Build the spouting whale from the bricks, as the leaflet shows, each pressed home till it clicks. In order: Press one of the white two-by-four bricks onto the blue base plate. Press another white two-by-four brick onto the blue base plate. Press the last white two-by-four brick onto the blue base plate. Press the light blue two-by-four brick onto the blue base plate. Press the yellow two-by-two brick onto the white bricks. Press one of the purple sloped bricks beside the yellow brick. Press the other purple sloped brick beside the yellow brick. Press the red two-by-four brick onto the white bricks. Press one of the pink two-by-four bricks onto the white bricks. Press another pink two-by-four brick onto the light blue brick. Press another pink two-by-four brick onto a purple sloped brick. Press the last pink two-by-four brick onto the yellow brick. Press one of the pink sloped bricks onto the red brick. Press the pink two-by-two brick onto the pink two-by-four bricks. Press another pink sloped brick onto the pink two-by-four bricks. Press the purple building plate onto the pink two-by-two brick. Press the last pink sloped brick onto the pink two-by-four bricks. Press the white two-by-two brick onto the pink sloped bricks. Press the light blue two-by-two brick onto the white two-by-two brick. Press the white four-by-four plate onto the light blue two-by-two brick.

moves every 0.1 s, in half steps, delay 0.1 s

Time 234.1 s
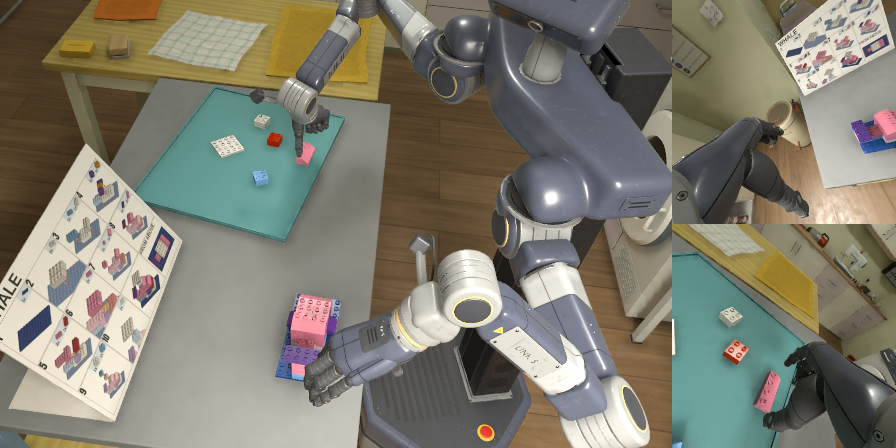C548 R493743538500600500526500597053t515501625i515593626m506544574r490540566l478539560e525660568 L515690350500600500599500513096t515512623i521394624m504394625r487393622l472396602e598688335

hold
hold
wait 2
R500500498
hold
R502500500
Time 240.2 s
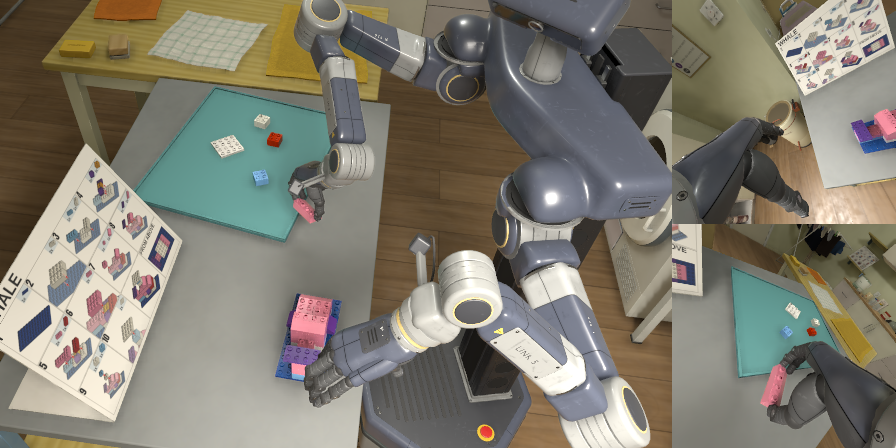C548 R497734470500600500441500581056t514512624i524585625m507582625r490542556l478541551e501653519 L515690350500600500599500513096t515512623i521394624m504394625r487393622l472396602e598688335

R508488400500462500500
R508488400498464500500e506504428
R508488400498464500500e510500432
R508488400498462500500e514502432
R508488402498462500500e516504438
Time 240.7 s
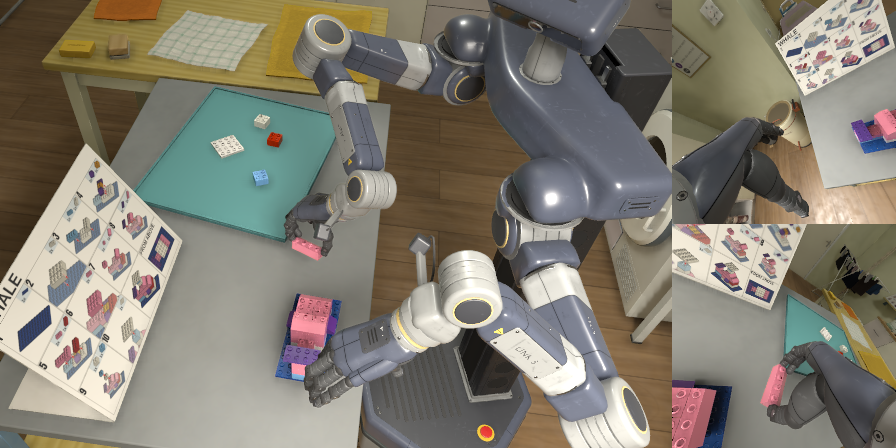C548 R498731441500600500416500555056t514512624i524585625m507582625r490542556l478541551e502654498 L515690350500600500599500513096t515512623i521394624m504394625r487393622l472396602e598688335

R506488402498464500500e518504440
R506490404498464502500e518508444
R508494418498468502500e518508452
R506500434498474500500
R504508456498482500500
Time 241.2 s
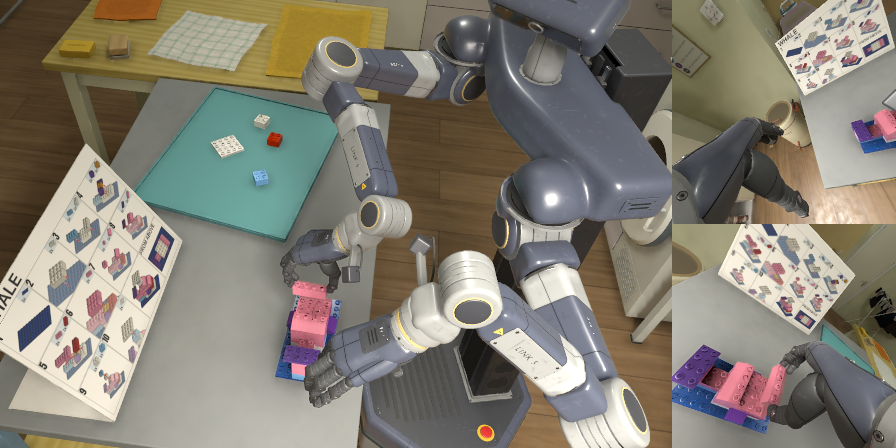C548 R500729415500600500403500525056t514512624i524585625m507582625r490542556l478541551e506655482 L515690350500600500599500513096t515512623i521394624m504394625r487393622l472396602e598688335

R502516478500490500500
R502514494500494500500e498520494
R502508500498498502500
R502504504
hold
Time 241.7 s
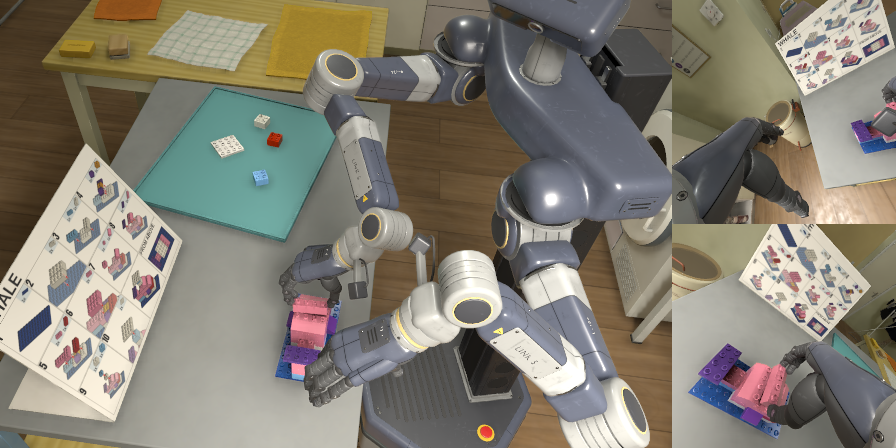C548 R500732410500600500401500517056t514512624i524585625m507582625r490542556l478541551e507659478 L515690350500600500599500513096t515512623i521394624m504394625r487393622l472396602e598688335

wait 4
R502498504
hold
hold
Rt504527495r500501500
hold
hold
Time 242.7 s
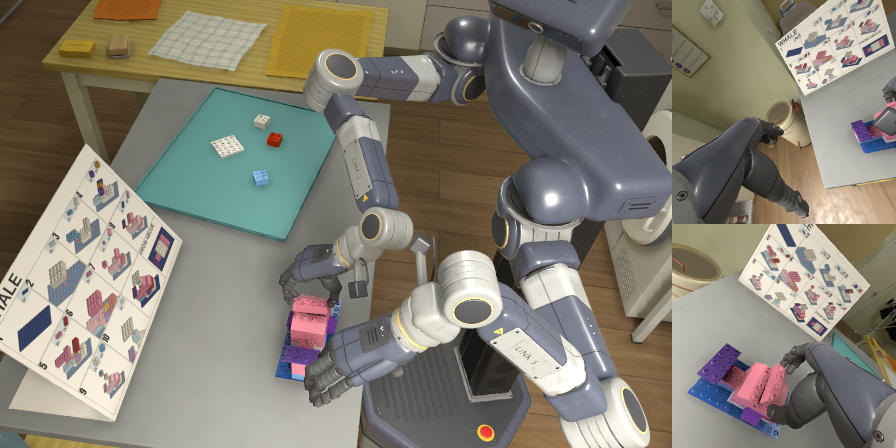C548 R500732411500600500402500517056t515512624i524585625m507581625r490543556l478541551e507659479 L515690350500600500599500513096t515512623i521394624m504394625r487393622l472396602e598688335

hold
hold
hold
R502498502504500500500
R504496502508502502500
R506494500512502504500
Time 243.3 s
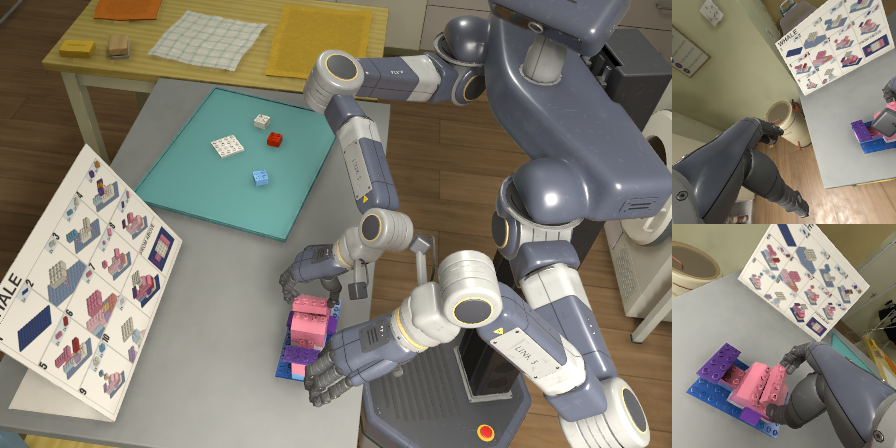C548 R500732411500600502402499518056t516512624i524585625m506581625r490543556l478541551e507659478 L515690350500600500599500513096t515512623i521394624m504394625r487393622l472396602e598688335

R508494500516502506500
R506496502514502506500
R504496502510500504500
R502496502506500502500t501527495
hold
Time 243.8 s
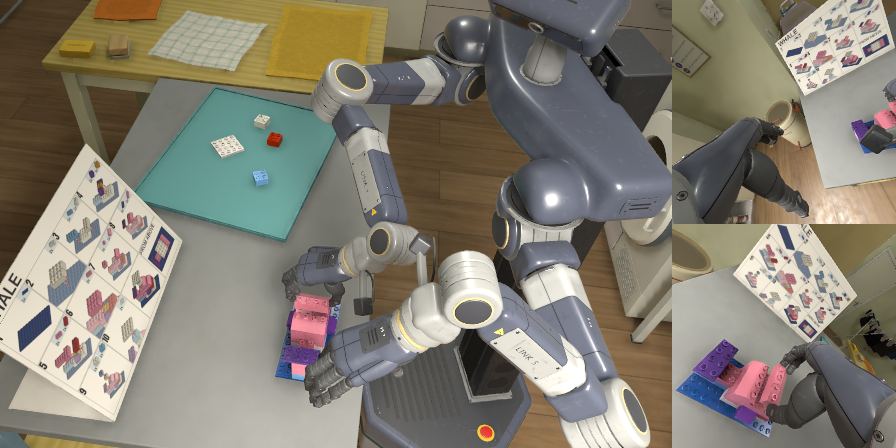C548 R501731411496599514402493518056t516512624i524585625m506581625r490543556l478541551e511660472 L516690350500600500599500513096t515512623i521394624m504394625r487393622l472396602e598688335

hold
R502500502
hold
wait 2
R502510502
R502522502
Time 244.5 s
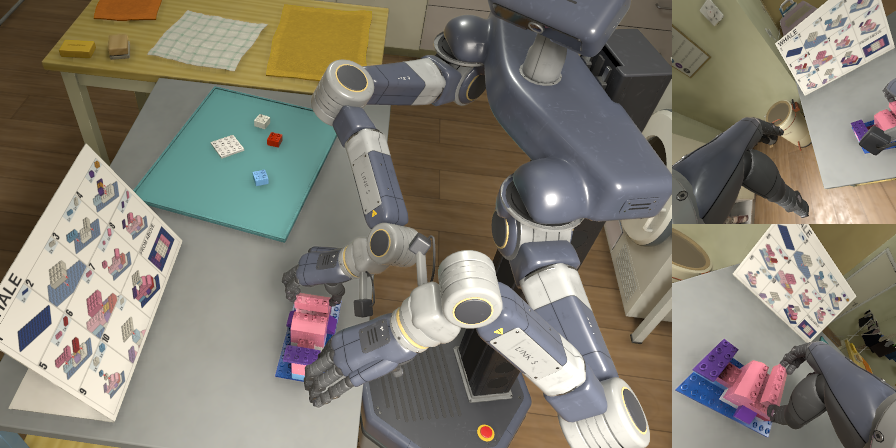C548 R501731411495599514402493519056t514512624i524585625m506581625r490543556l478541551e511660471 L515690350500600500599500513096t515512623i521394624m504394625r487393622l472396602e598688335

R502526500
R502518498e506510486
R502510498e506504488
R502506502e502506494
R502504504e500506498
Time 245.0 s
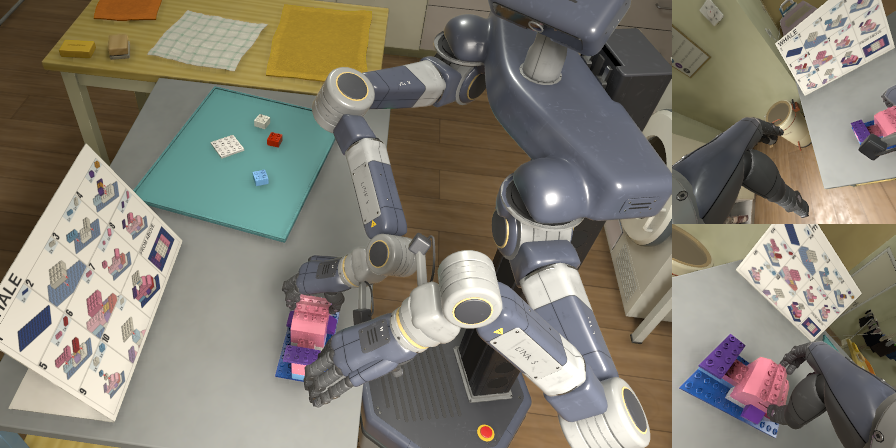C548 R501737410495599515402493519056t514512624i524585625m506581625r490543556l478541551e512662470 L515690350500600500599500513096t515512623i521394624m504394625r487393622l472396602e598688335

Re502502496
hold
R502500502
hold
Rt504527495
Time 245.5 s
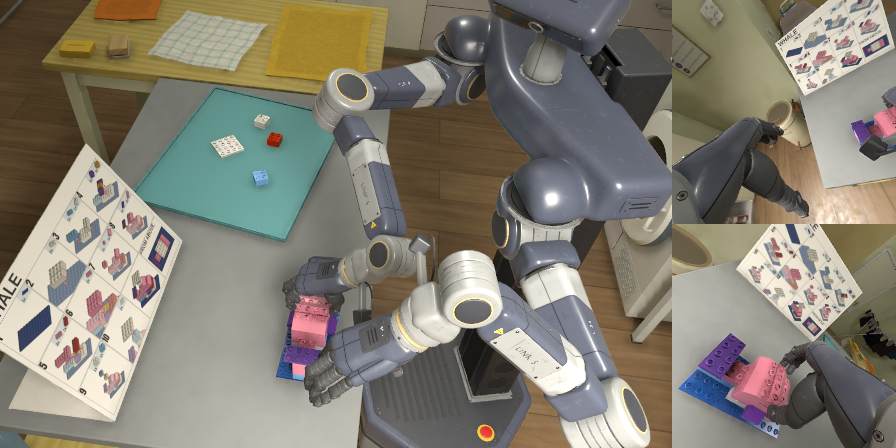C548 R501737410495599514402493519056t514512624i524585625m506581625r490543556l478541551e512663470 L515690350500600500599500513096t515512623i521394624m504394625r487393622l472396602e598688335

hold
hold
hold
hold
hold
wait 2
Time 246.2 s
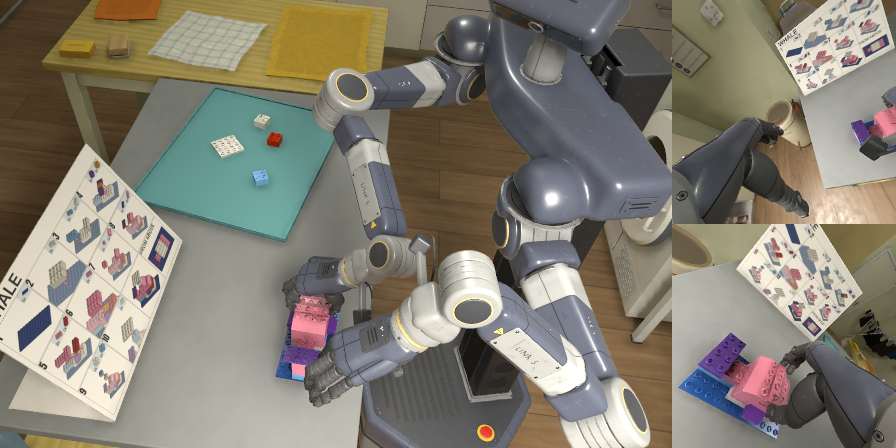C548 R501737410495599514402493519056t516512624i524585625m506581625r490543556l478541551e512663470 L515690350500600500599500513096t515512623i521394624m504394625r487393622l472396602e598688335

hold
R500494502
R500490502500502500500
R502492502500504500500
R504498502500504500500
R502504500t501527495i499484499
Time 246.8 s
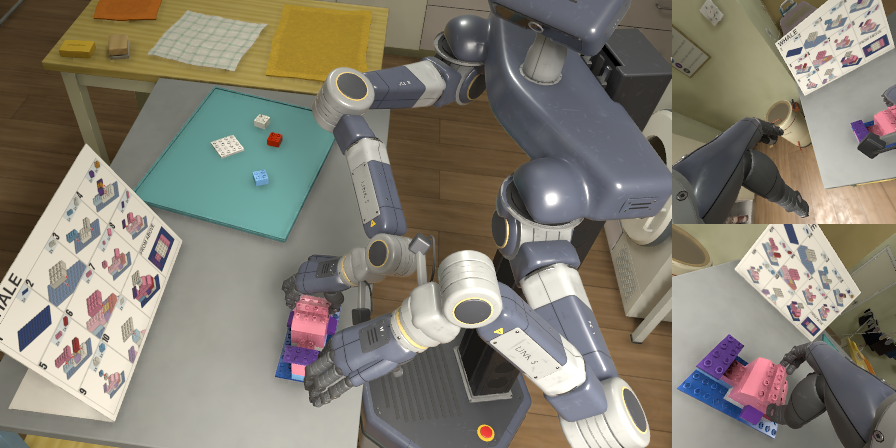C548 R501736410496599515402493520056t516512624i524585625m506581625r490543556l478541551e512663470 L515690350500600500599500513096t515512623i521394624m504394625r487393622l472396602e598688335

R502506502
R502504502
R502502502
hold
hold
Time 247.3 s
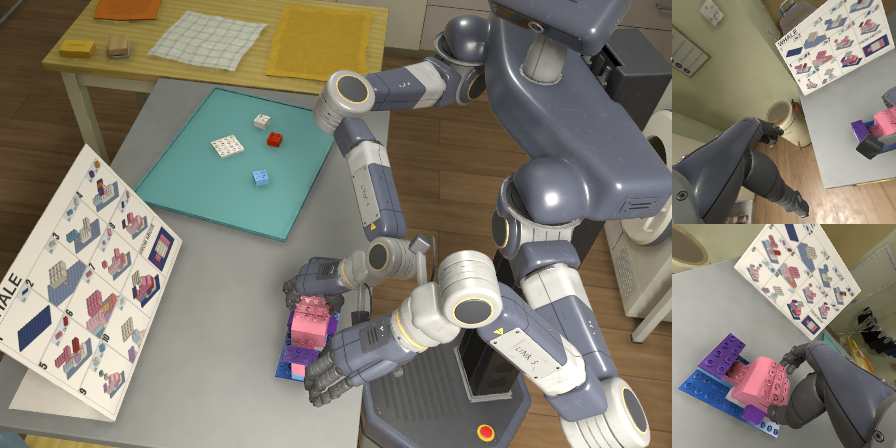C548 R501737410496599515402493521056t514512624i524585626m507582625r490543556l478541551e512664469 L515690350500600500599500513096t515512623i521394624m504394625r487393622l472396602e598688335

hold
R500510502t505534492i498480497m500485496
R500520504t505536491i498479497m500484496
R502526504500500498500
R500530504
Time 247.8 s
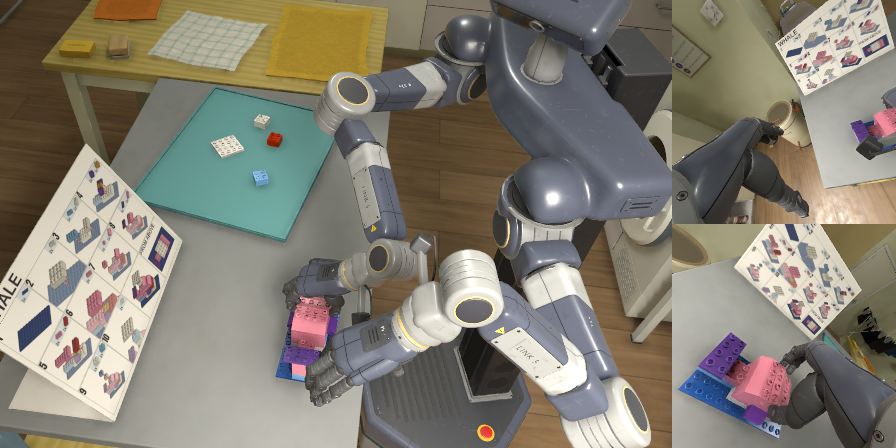C548 R501738410495599514403492521056t514512624i524584625m507581625r490543556l478541551e512664469 L516689350500600500599500513096t515512623i521394624m504394625r487393622l472396602e598688335

R500532504500500494500t504537491i498481498m499483496
R502530504500500492500
R502522504500500494500
R502512504500500498500e502498498
R502506504
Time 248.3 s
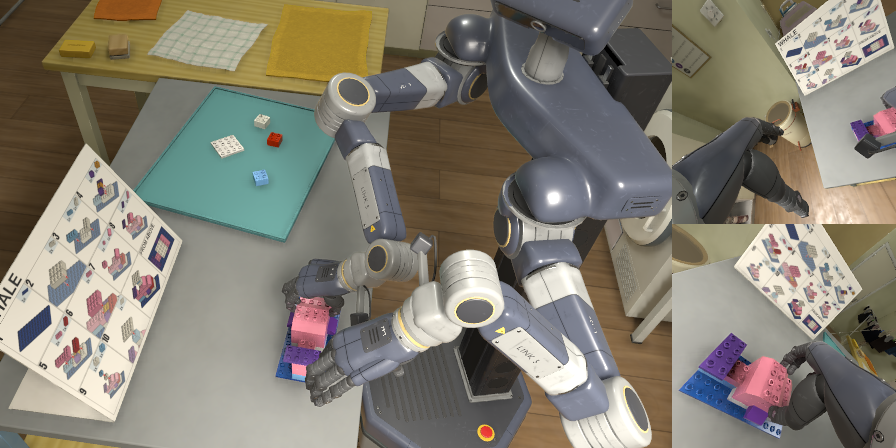C548 R501739410496599514403493521056t512512624i523584625m506581624r490543556l478541551e512665469 L516690350500600500599500513096t515512623i521394624m504394625r487393622l472396602e598688335

R502502504502500500500
hold
R502502504
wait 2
R502504504t502519497i499490499m500491498
R502502504t499500500i500499500m499500500
R502500504t500499500i500501500m500502500
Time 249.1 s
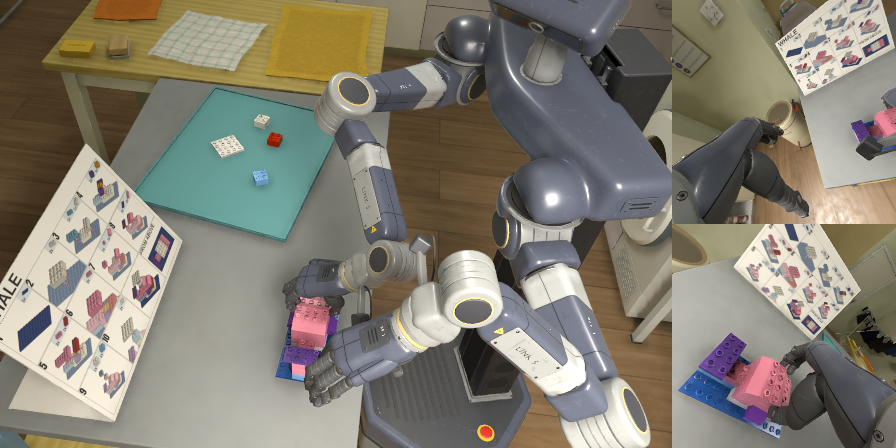C548 R501738410495599515403492521056t513511624i524584625m506581625r490543556l478541551e512664468 L516690350500600500599500513096t515512623i521394624m504394625r487393622l472396602e598688335

Rt500498500i500503500m500503500
R502498504t500497500i500504500m500505500
R502494504t501491500i500507500m500508500r500499502l500499501
R502480502t501492500i500505500r500500504l501497503
R502466504t502496500i500501500m501504500r500499504l501498505
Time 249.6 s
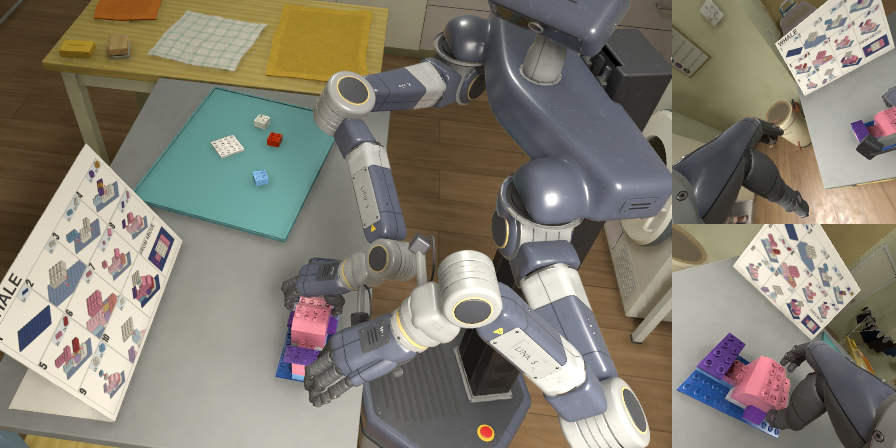C548 R501738410496599515403492521071t513504624i524591625m506588625r490542557l478541551e512664469 L515690350500600500599500513096t515512623i521394624m504394625r487393622l472396602e598688335

R498460520498500500500t501500500r500499503
R492460542r500497504l500500502e480468542
R484474570498502498500t501501500i500499500r500498504l500500502e472468560
R478492594498504498500e466476578
R477502604498504500500r500500502l500500502e466482588
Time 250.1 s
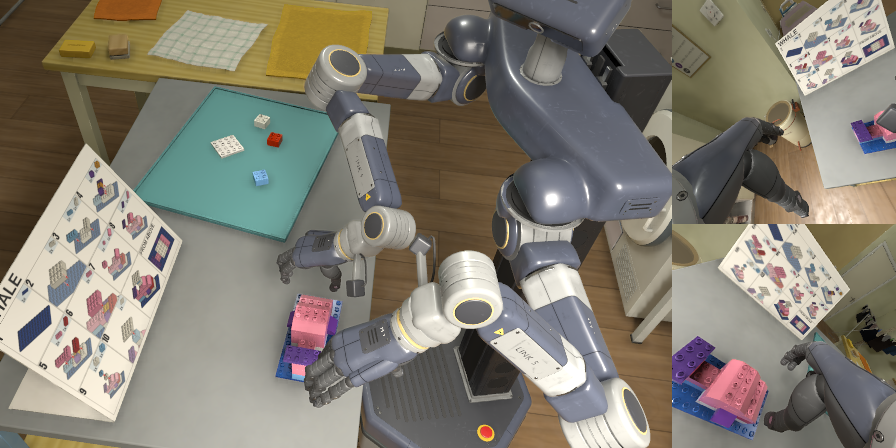C548 R498729421496599513403493522073t515502624i524591625m507590625r490540564l479539557e508657478 L516690350500600500599500513096t515512623i521394624m504394625r487393622l472396602e598688335

R479506604498504500500t500501500r500500502e472484590
R478506602498504498500l501500502e480484592
R478506602498504498500e488484594
R477506604498504500500e494484596
R477506604498504500500e502484598
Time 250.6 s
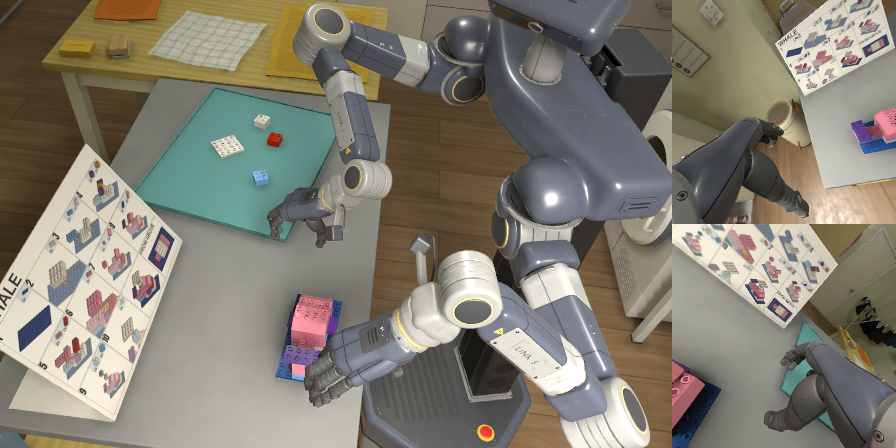C548 R492731450497599511404495526072t515503624i524590625m507590625r490540566l479539559e501652504 L515690350500600500599500513096t515512623i521394624m504394625r487393622l472396602e598688335

R477506604498504500500e510484600
R477506604498504500500e518486600
R478506602498504498500
R478506602498504498500e531514612
R477504604498504500500e539534618
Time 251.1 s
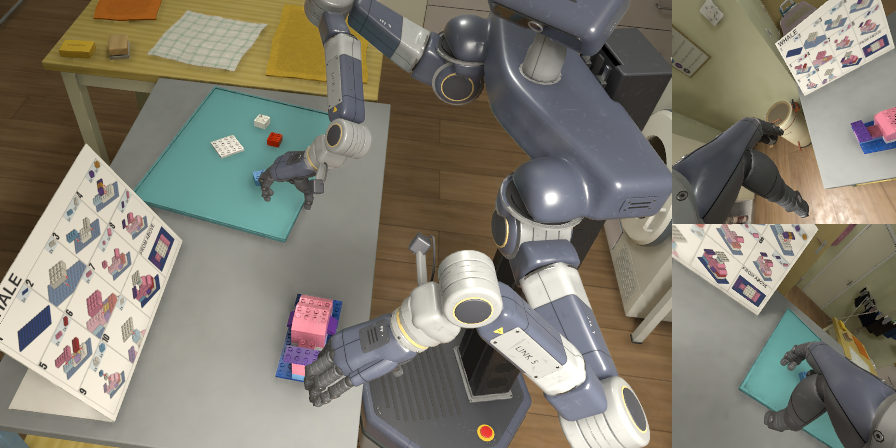C548 R485733478499600509405496530072t515503624i524590625m507590625r490540566l479539559e505648533 L515690350500600500599500513096t515512623i521394624m504394625r487393622l472396602e598688335

R477506604498504500500e551548622
R477506604496504500500e565562618
R479506604e577550606
R479506604498504502500e580518582
R476506602498504502500e582500568
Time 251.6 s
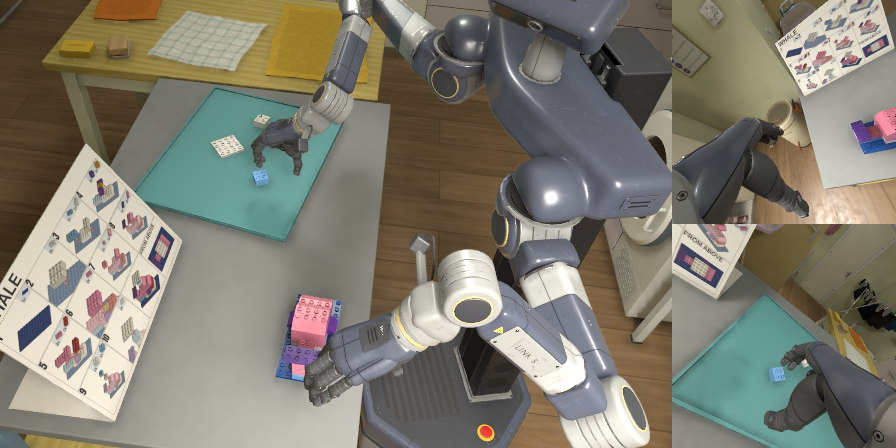C548 R478735507499600506405497533072t515503624i524590625m507590625r490540566l479539559e522660565 L515690350500600500599500513096t515512623i521394624m504394625r487393622l472396602e598688335

R476506602498504500500e580496556
R477506604498504500500e576494544
R479506604498504500500e572496536
R479506604496504500500e564500526
R476506602496504500500e556498520
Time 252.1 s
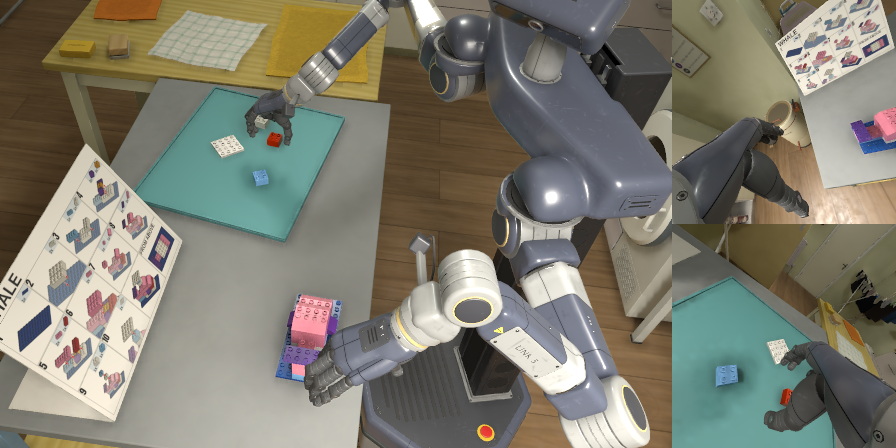C548 R472736535500600503407499536072t515503624i524590625m507590625r490540566l479539559e544659580 L515690350500600500599500513096t515512623i521394624m504394625r487393622l472396602e598688335

R476504600498504500500e544498514
R478506598498504500500e534502510
R480508592498504500500e526504508
R484510578
R488512558498502502500
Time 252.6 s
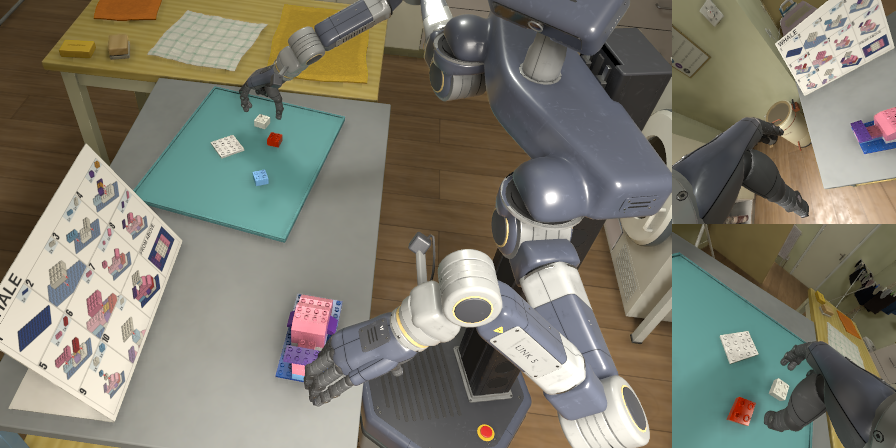C548 R465739562500600501408500539072t515503624i524590625m507590625r490540566l479539559e556659584 L515690350500600500599500513096t515512623i521394624m504394625r487393622l472396602e598688335

R494518534
R498522516500502500500
R500516506
R500508500
hold
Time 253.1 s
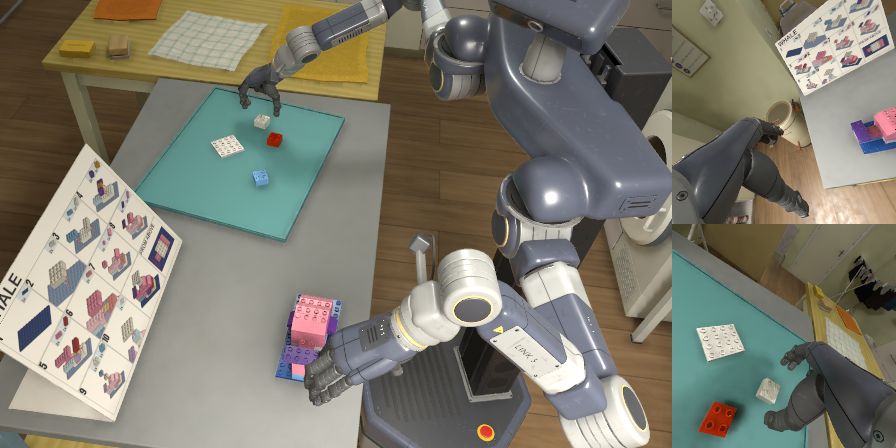C548 R464744569500600500408500540072t515503624i524590625m507590625r490540566l479539559e557663585 L515690350500600500599500513096t515512623i521394624m504394625r487393622l472396602e598688335

hold
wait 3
R502498498
hold
R502498498
hold
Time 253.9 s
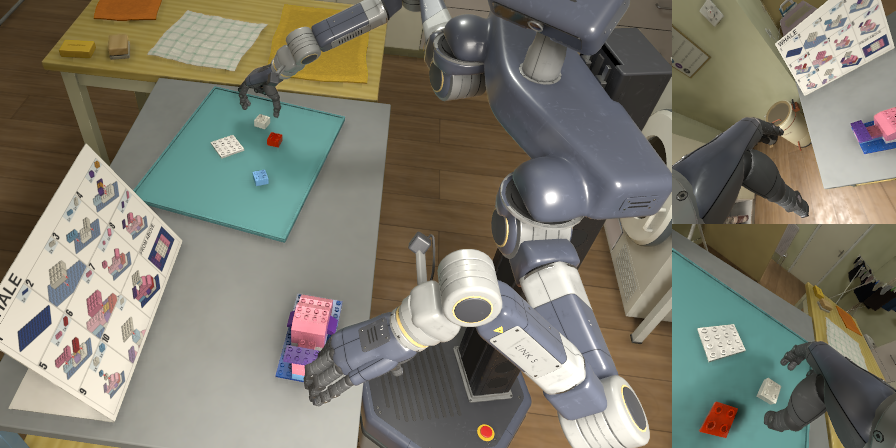C548 R464744568500600500408500540072t515503624i524590625m507590625r490540566l479539559e557664585 L515690350500600500599500513096t515512623i521394624m504394625r487393622l472396602e598688335

hold
R502504500t500506500i500495500m500496500
R502512500t500513500i500487500m500488500
R504518502t500513500i500487500m500488500e496508500
R504524502t500501500i500499500m500499500e494512500
R504526500t500507500i500498500m500498500r500500499l500500499e498518502
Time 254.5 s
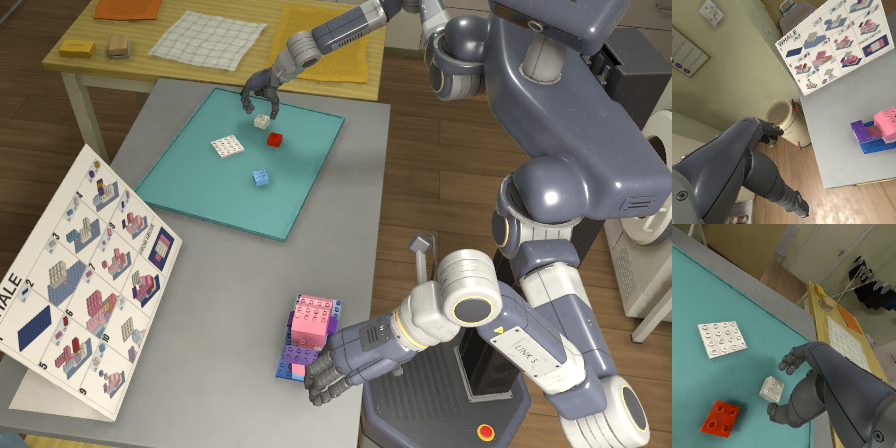C548 R464747569500600500409500540049t515515624i524578625m506579625r490540566l479539559e556665585 L515690350500600500599500513096t515512623i521394624m504394625r487393622l472396602e598688335

R502524500t500501500i500497500m500496500r500501500l500500501e494514500
R502520502t500504500m500495500l500500501e496512500
R502512500t500504500m500498500
R502504500t501514498i499494499m500495499r500500498l500501498
Rt500503500i500498500m500498500r500499500l500500499
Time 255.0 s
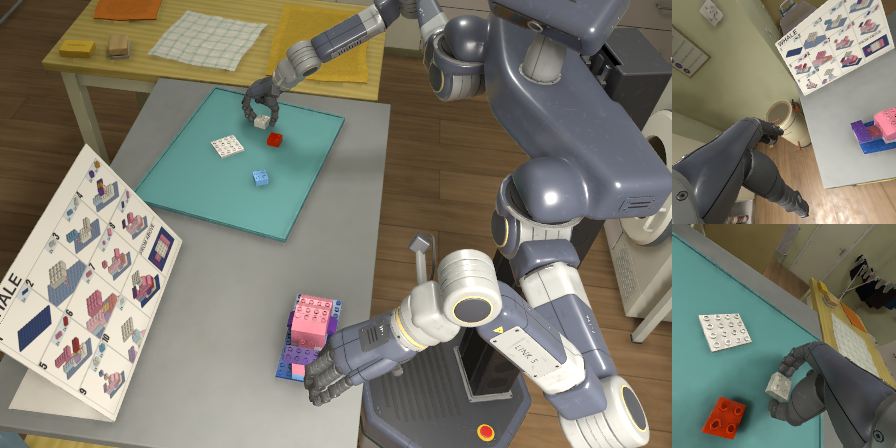C548 R464752568500600500408500540042t515519624i524576625m506577625r490541566l479539560e555669585 L515690350500600500599500513096t515512623i521394624m504394625r487393622l472396602e598688335

Rt500496500i500501500m500500501
Rm500502501r500500501l500500501
hold
hold
Rt500504500i500496500m500495499
hold
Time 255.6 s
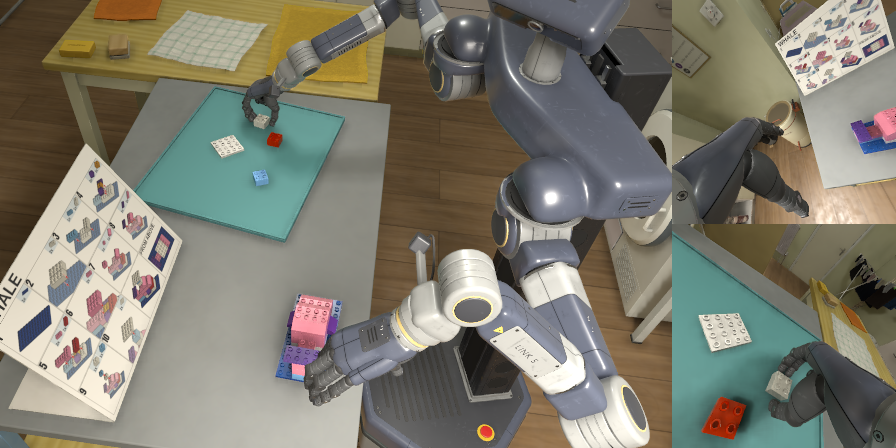C548 R464752568500600500408500540042t515518624i523575625m506576626r490540566l478539559e555669585 L515690350500600500599500513096t515512623i521394624m504394625r487393622l472396602e598688335

R502500502t500505500i500496500m500495500
Rt500504500i500496500m500496500
Ri500496500m500496500
Rt500503500i500496500m500495500
Rt500498500i500496500m500500501
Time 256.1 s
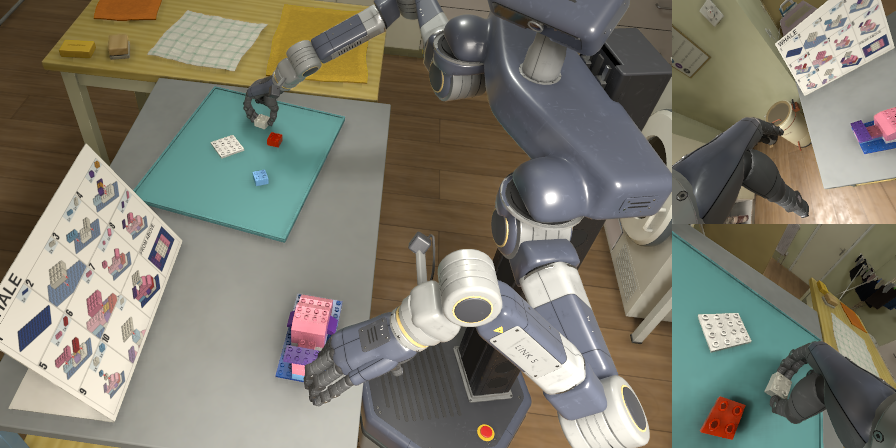C548 R464752569500600500408500540030t515524624i523569625m506569625r490540566l478539559e556669585 L515690350500600500599500513096t515512623i521394624m504394625r487393622l472396602e598688335

Rt500505499i500498499m500498499
Rt501515496i499495498m499494497r500500497l501500498
Rt502525493i499491498m499490496
R502496500t502525493i499489498m499489496r500500497l501500497
R502482500i499488497r500500497
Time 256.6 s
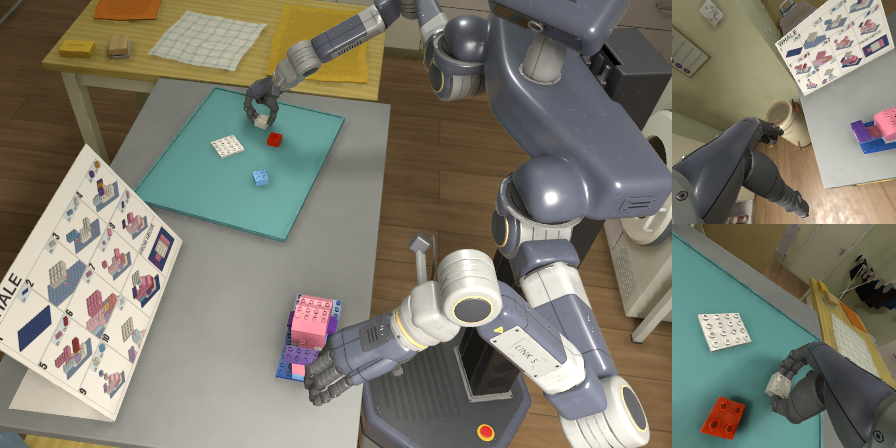C548 R464752569500600500408500540027t515526624i523568625m506567625r490540564l479539558e556669585 L515690350500600500599500513096t515512623i521394624m504394625r487393622l472396602e598688335

R502464498m500488496r500500497l500500498
R506450486500498500500r500500497l500500498
R510446468500496500500r500500497l500500498e504462496
R516458440e494468494
R522474414500496500500r500501497l500501498e484484494
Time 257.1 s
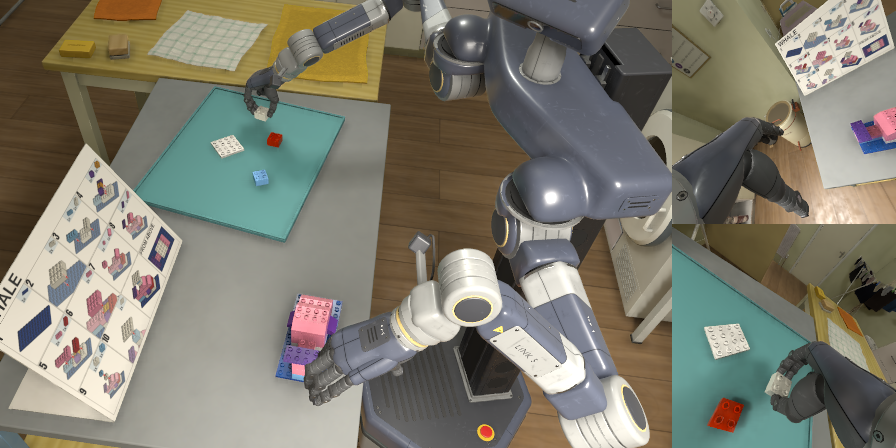C548 R465743565500600500408500539026t515526624i524567625m506567625r490540560l479539554e557662585 L515689350500600500599500513096t515512623i521394624m504394625r487393622l472396602e598688335

R524484400e472494492
R525490396500496500500e460500488
R525490396500494500500r499501499l500501498e454500486
R526490398e446502482
R526492398498496500500e438504474
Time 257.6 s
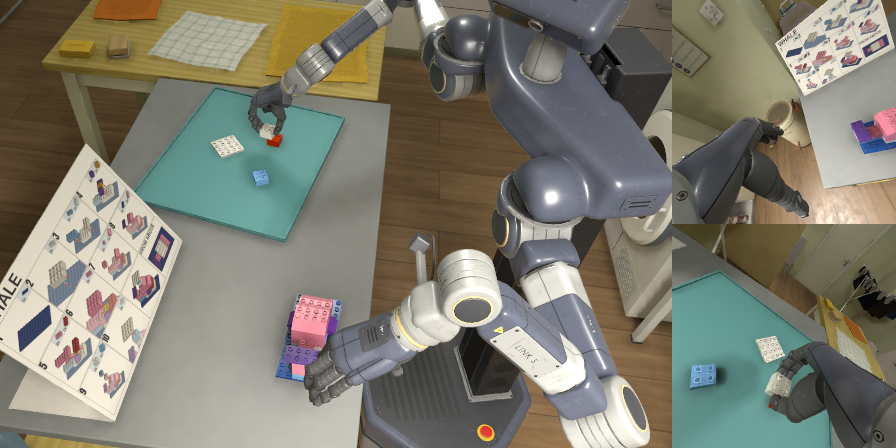C548 R471738538500600501406499535026t515526624i524567625m506567625r490541557l479541552e549660582 L515689350500600500599500513096t515512623i521394624m504394625r487393622l472396602e598688335

R525492396498496500500r500501499e432506468
R525490396500496500500e424506460
R526490398500494498500e420506448
R526490398e418508438
R526490398500496500500e418510430
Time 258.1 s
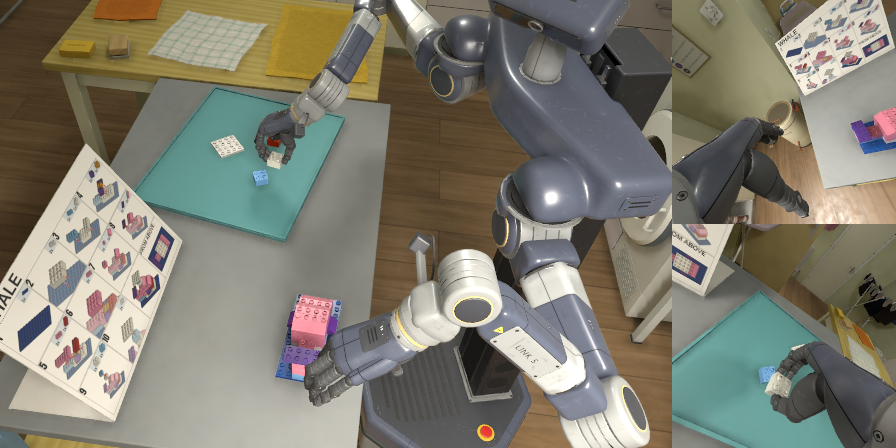C548 R478735509500600500405500532026t515526624i524567625m506567625r490542556l478541551e529661572 L515689350500600500599500513096t515512623i521394624m504394625r487393622l472396602e598688335

R525490396500494500500e422510422
R526490398e428508414
R526492398498496500500e436510408
R526490398498496500500e444508400
R526490398500496500500e449512394
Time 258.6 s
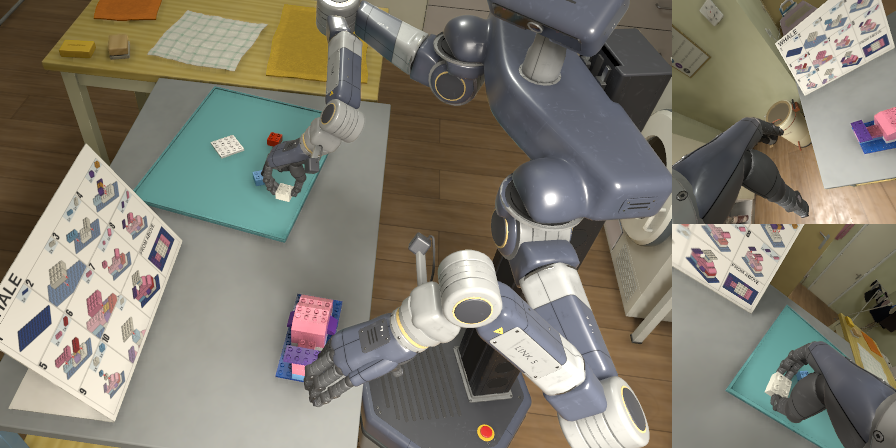C548 R484733480500600500404500528026t515526624i524567625m506567625r490542556l478541551e508664550 L515690350500600500599500513096t515512623i521394624m504394625r487393622l472396602e598688335

R526490398500494500500e461510390
R526492398500494500500e471506392
R526490398500496500500e481504390
R526488398498496500500e489508396
R526490400498494500500e500506398
